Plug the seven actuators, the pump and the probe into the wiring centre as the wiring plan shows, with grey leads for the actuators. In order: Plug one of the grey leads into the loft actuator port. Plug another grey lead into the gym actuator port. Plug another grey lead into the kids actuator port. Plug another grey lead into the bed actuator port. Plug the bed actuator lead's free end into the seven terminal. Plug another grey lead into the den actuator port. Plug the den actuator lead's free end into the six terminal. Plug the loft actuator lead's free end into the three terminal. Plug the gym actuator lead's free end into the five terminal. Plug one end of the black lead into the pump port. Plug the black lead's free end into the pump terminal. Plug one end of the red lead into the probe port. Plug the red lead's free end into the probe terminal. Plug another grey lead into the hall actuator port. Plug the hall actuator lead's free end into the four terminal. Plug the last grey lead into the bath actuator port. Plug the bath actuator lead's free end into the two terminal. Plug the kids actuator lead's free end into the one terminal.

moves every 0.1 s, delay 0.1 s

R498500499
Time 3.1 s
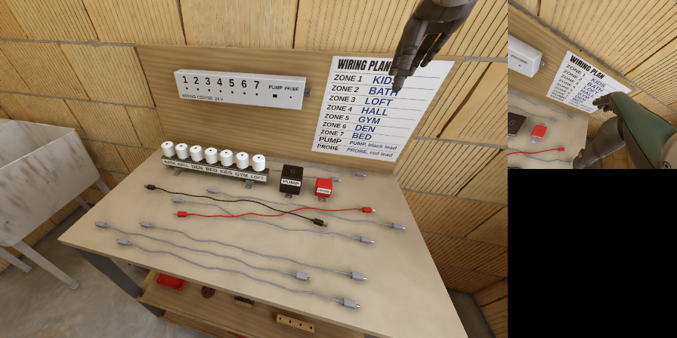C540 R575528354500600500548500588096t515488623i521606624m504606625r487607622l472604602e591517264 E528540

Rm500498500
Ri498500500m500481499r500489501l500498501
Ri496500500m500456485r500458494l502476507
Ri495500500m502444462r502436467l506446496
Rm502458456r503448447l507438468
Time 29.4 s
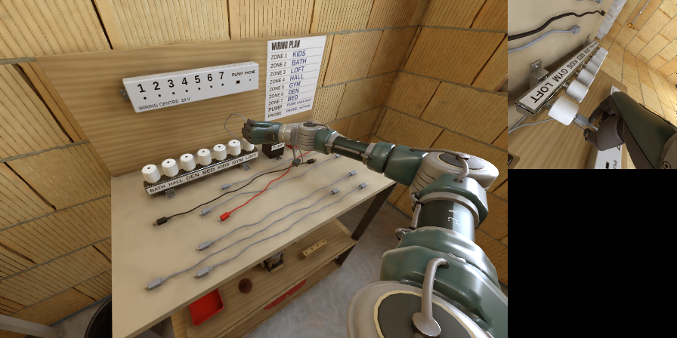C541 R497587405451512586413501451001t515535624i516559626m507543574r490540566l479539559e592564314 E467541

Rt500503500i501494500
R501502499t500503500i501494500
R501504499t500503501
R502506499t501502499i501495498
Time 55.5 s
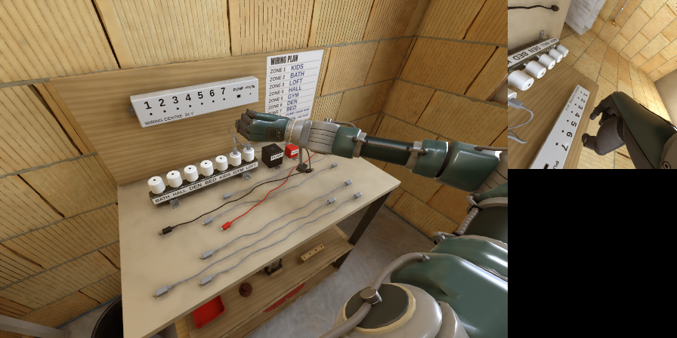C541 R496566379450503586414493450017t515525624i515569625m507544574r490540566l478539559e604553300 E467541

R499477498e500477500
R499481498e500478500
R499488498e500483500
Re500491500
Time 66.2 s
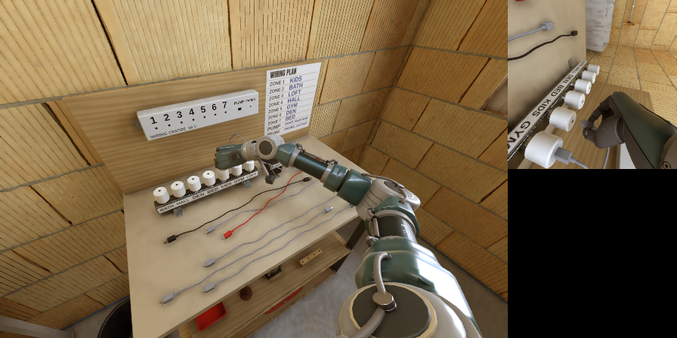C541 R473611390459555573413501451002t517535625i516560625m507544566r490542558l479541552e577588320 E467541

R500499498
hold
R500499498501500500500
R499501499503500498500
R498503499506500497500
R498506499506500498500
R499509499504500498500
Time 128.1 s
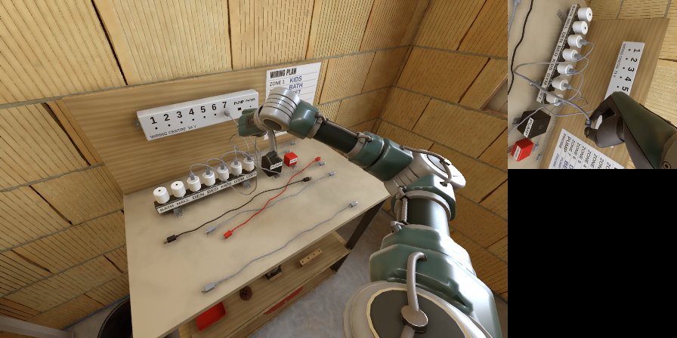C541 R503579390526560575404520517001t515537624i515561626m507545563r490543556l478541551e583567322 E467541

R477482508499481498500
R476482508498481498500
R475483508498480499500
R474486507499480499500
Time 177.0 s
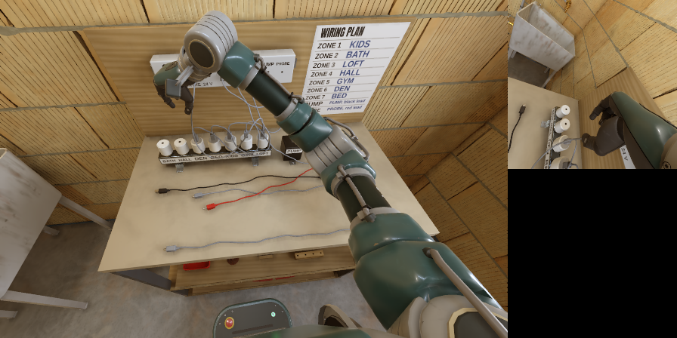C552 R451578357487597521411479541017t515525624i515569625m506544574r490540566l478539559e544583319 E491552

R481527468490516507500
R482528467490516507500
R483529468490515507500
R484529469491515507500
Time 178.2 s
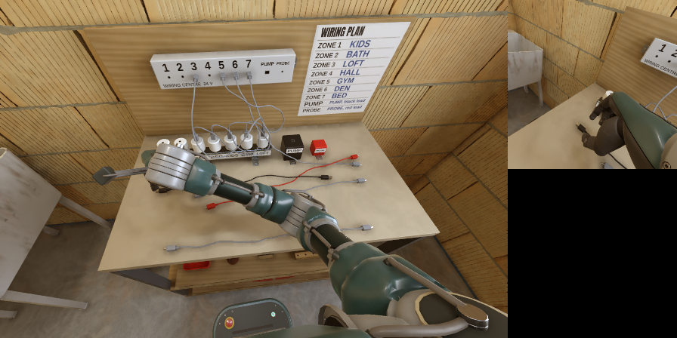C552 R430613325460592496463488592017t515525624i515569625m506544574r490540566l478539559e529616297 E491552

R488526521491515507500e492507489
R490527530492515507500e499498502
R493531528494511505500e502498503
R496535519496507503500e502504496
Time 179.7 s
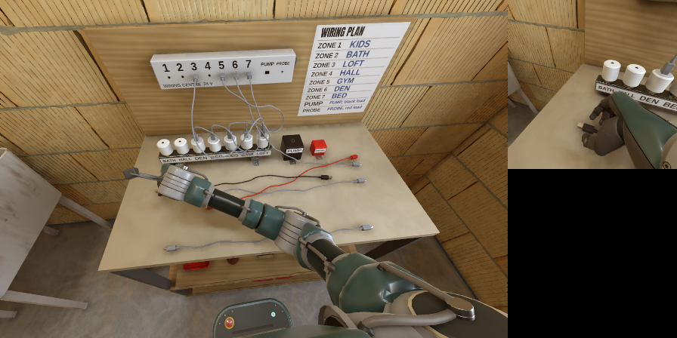C552 R424638338448585494489500599017t515525624i515569625m506544574r490540566l478539559e529620292 E491552

hold
R500506500500499500500t500504500i500496500
R501512501
R501514500500499500500i500496500
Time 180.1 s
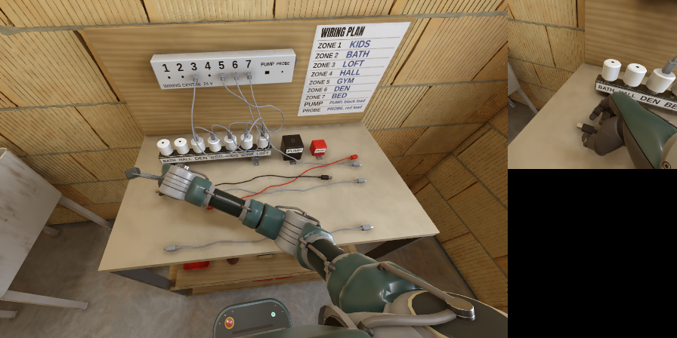C552 R424641339448585494488500599013t515527624i515567625m506544574r490540566l478539559e529621291 E491552

R501509499t500503500i500496500
R500505499t500503500i500496500
R500503499500500500500i500496500
Rt499503500i500495500
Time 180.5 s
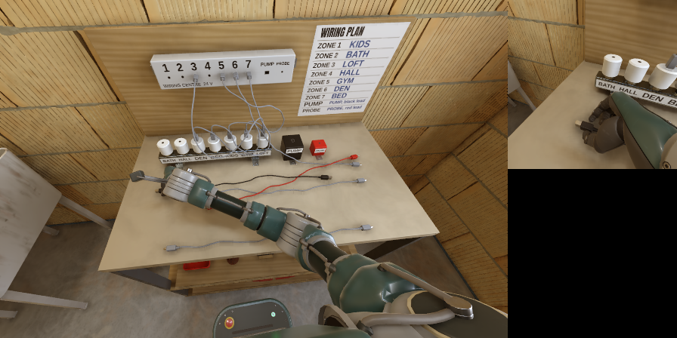C552 R424643339448585494487499599009t516530624i515564626m506544574r490540566l478539559e530621291 E491552

Rt499503500i500494500
Rt500503501i501494500
Rt500504500i501493499
Rt500505500i501493499
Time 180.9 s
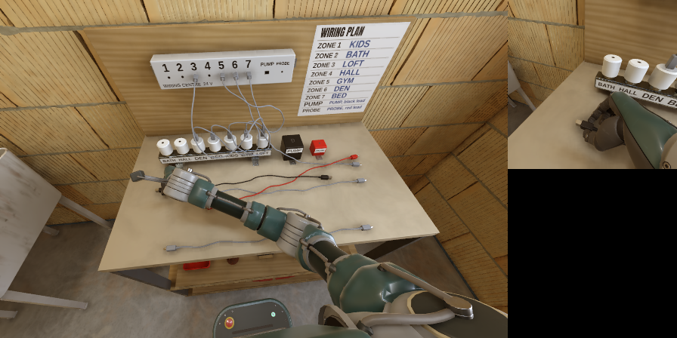C552 R424643339448585494487499599004t516533625i516559626m506544574r490540566l478539559e530621291 E491552

Rt500505498i501492497
R499503498t500511496i502486495m500500497r500500498l501500498
Rt501517493i503482492r500500497
Ri503483493m500500497l501500497
Rm500500497r500500497
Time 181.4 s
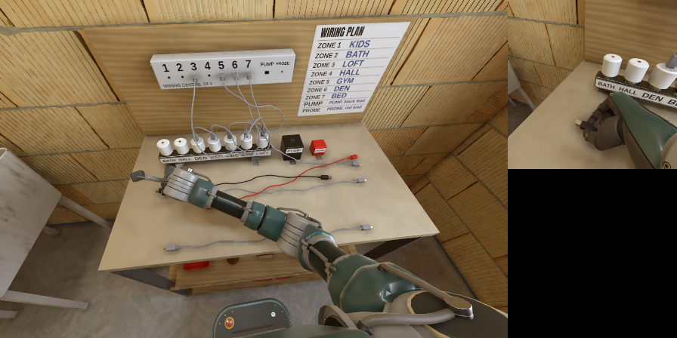C552 R424643339448585493487500599002t516533624i516557625m506544572r490540564l479539558e530621291 E491552

Rt500517495m500500497r500500497l501500498
R499500499t500516495i502484494m500500497r500500497l500500498
R499488499
R500473497t501515495i502485494m500500497r500500497l500500498
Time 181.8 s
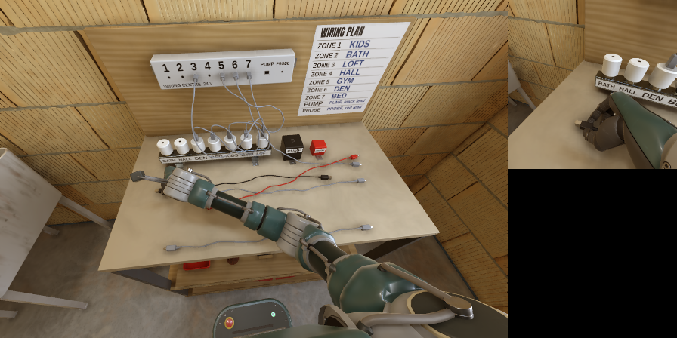C552 R425643339448585493487500599002t516534624i517557626m507544568r490540561l479539555e530621291 E491552

R505460490500497498500t501510497i501489496m500500497l500501498e501489513
R511459482501494496500t501506499i501493498m500500497r500501498l500501498e506488515
R521471472502491492500t501507498m500501497
R530487465502488490500t501509497i501491497l500501499
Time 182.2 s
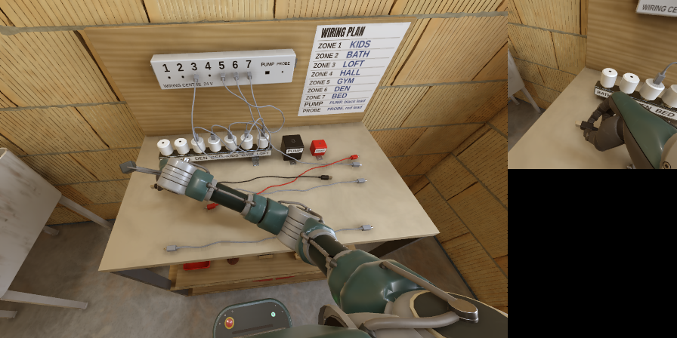C552 R428628334452587492482500598003t515533624i516558626m507544565r490540558l479540553e532617295 E491552

R538495470504486489500t501511497i501489497r499501499l500501499
R544497481507485489500t502512497i502488496
R546495492509485490500t502513496i502486495r500501499l500501499e545489510
R547495498510485490500t502515495i503485494r500501499e548485510
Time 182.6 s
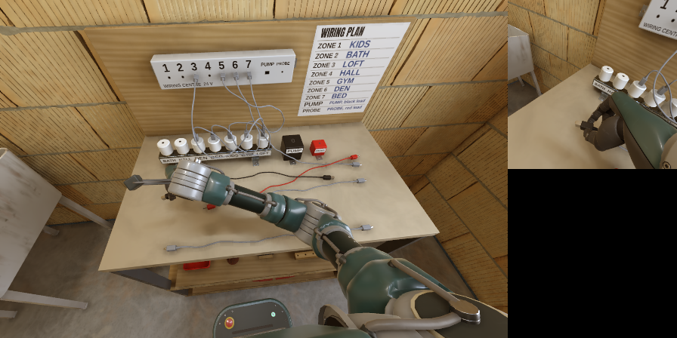C552 R445625324467594491463496593003t515534624i516557626m507545563r490541557l478541552e547616298 E491552

R547494502511485491500e549483507
R547495504512486491500r500502499e550482503
R547494507512486491500t501510497i501490496m500500499
R547494508512487492500t501506499i500494498
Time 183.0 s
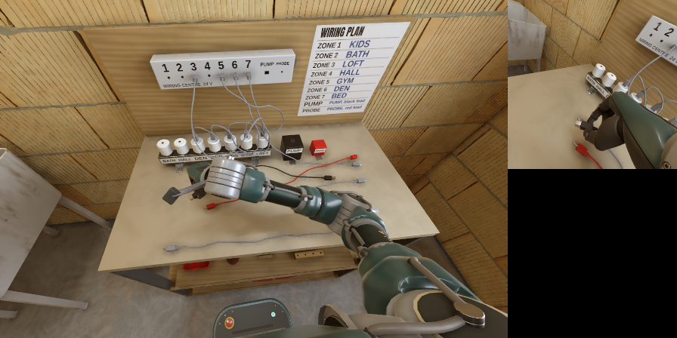C552 R465623326481598502444487582002t515534624i517557626m507545563r490542556l478542551e568608300 E491552

R547494509512487492500m500499501r500500501l501499501
R547494509512487492500t501506498i501493498
R546493510512486492500m500499502
R545493510513486492500
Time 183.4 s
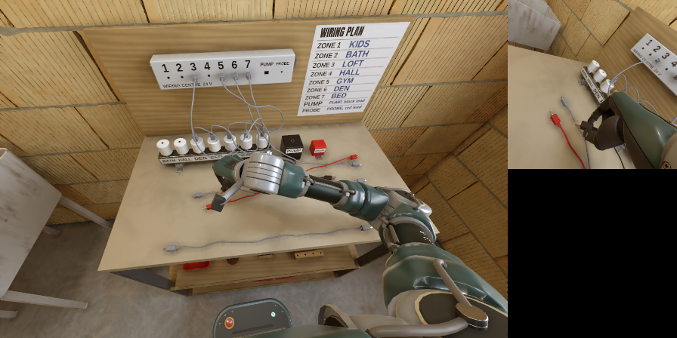C552 R488620331492598518426481564003t515533624i516558626m507544564r490543557l479541552e589598294 E491552

R544494511513487492500
R543494512513487493500
R542493513513487493500
R540493515513488492500t502508498r500500501
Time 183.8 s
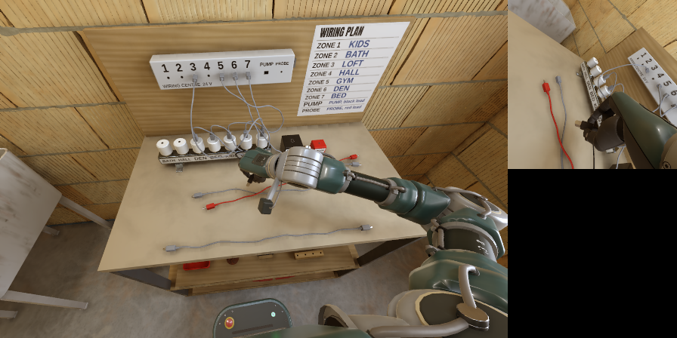C552 R504618336496594534415479548003t515533624i516558626m507544565r490543557l479541552e607584284 E491552

R537493517513488492500t502507499l500500501
R534493519514488492500
R532492521514488493500t501507498i501492498
R529491523514489493500i501493498
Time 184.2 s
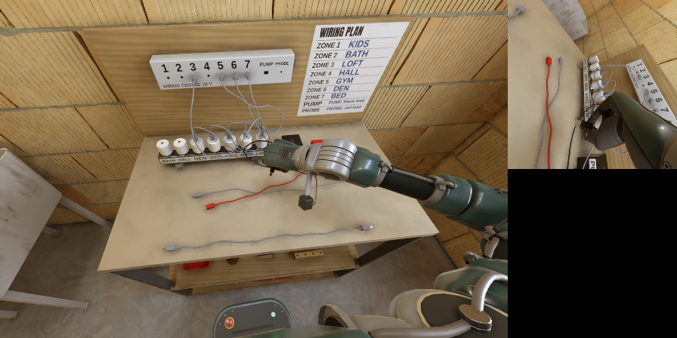C552 R520614345499586551406482528003t516533625i516558626m507544565r490543558l478541553e616573275 E491552

R525491525515489493500
R521491528516489492500
R518490531516489493500
R515490532516490493500
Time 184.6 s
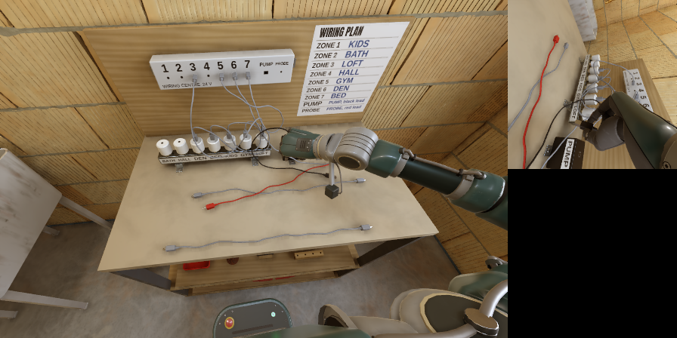C552 R530610357498573568401488509003t516533624i516558626m507544565r490543558l478541553e618568273 E491552

R514490533516490493500
R512493532515490493500
R509504531513492495500e494504511
R506516529510494496500e492509513
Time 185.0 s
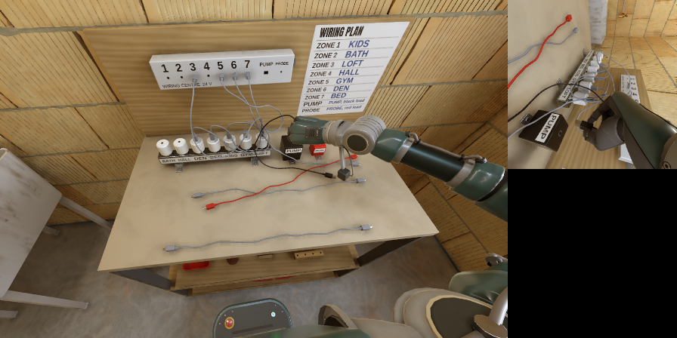C552 R537607372493557582400497494003t516533624i516558626m507544565r490543558l478541553e617568276 E491552

R502522523
R498522514
R497513506
R498504500
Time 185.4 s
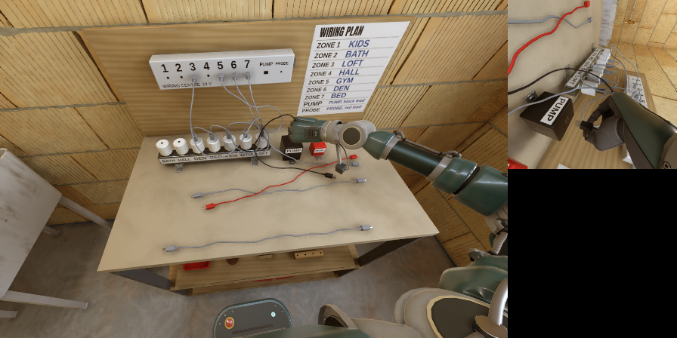C552 R538615381492552585400500490003t516533624i516558626m507544565r490543558l478541553e613573280 E491552

hold
hold
hold
hold
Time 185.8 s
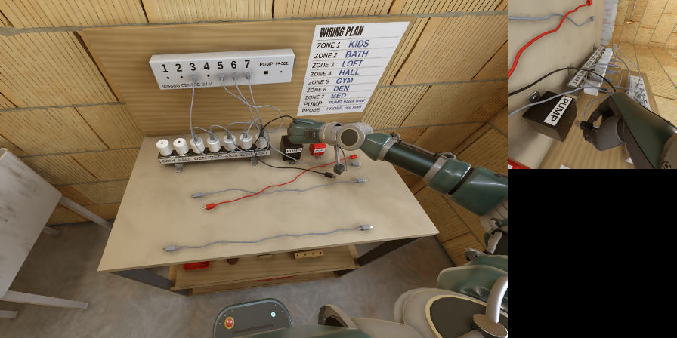C552 R538616381492552585400500490003t516533624i516558626m507544565r490543558l478541553e613573280 E491552

R497499499
hold
hold
hold
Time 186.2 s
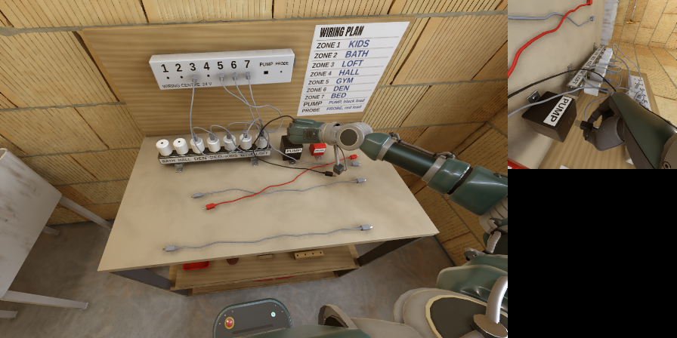C552 R537616381492552585400500490003t516533624i516558626m507544565r490543558l478541553e613573280 E491552

R499501497502498502500
R500504496504496503500
R501507497503497503500
R500508498502498502500
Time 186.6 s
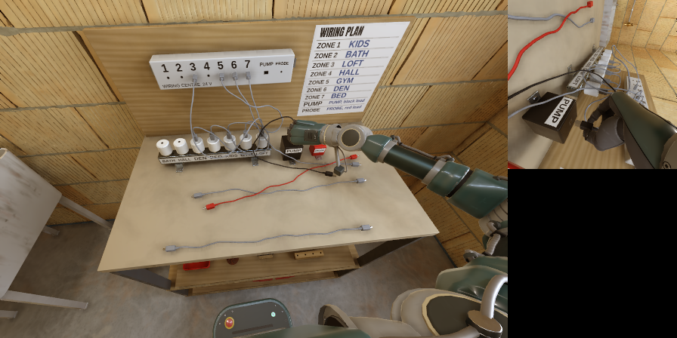C552 R538617381488549586401498487003t516533624i516558626m507544565r490543558l478541553e613576278 E491552

R500509499
R499509499
R499505499
Rt501508498i501491497
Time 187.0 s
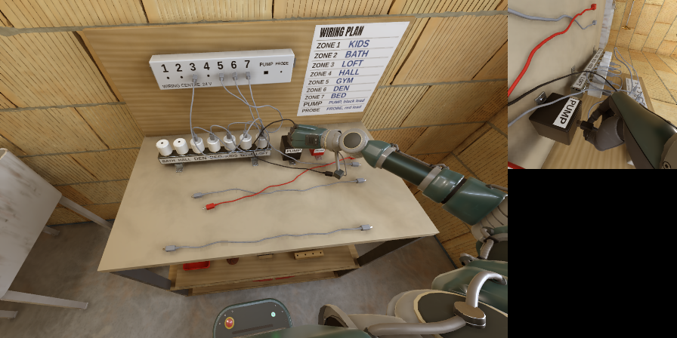C552 R538620381486548587401497486002t515534624i516558626m507544565r490543558l478541553e613579278 E491552

Rt502509498i501489497m500501499r499500499l500500499
Rt503510497i502488496r499500498
Rt503514496i503484494
R501506500t504522491i504476489r500500499
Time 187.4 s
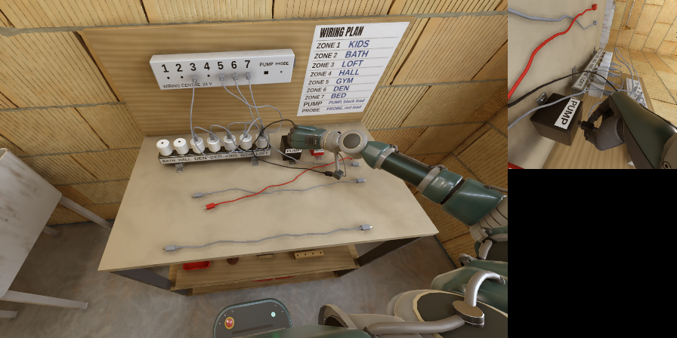C552 R538620381486548587401497486002t514534624i516558626m507545564r490543557l478541552e613580278 E491552

R502510501t504525489i505473487
R503512502t504526489l500501499
R504514501t504524490i503472486m500500499
R504513501r500501499
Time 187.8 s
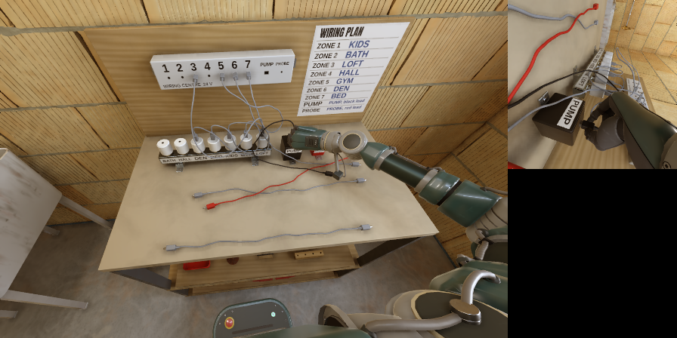C552 R539622382485547587401496486001t513536623i516559626m507545563r490543556l478542551e612582278 E491552

hold
hold
hold
R500504500t503517494i504477491e501495502
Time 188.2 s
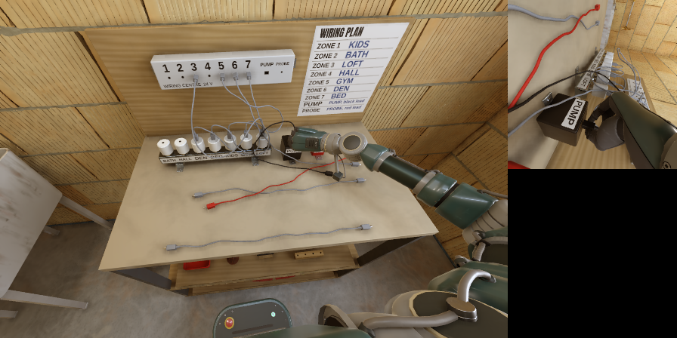C552 R539623382485547587401496485000t514537623i516559626m507545563r490543556l478542551e612583278 E491552

R499500499t501506498i501492498
R499500499t500499500i500501500
R499500499i500501500
Rt500498500i500501500
